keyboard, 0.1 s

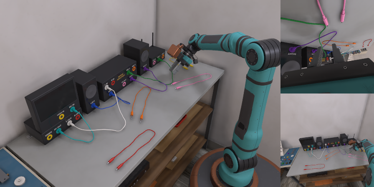R 188 859 1368, -64 70 -32, 44 1 -90, 30. Camera 955, -1 60 80, 100 2 0

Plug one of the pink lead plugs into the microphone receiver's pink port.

> d4 f7
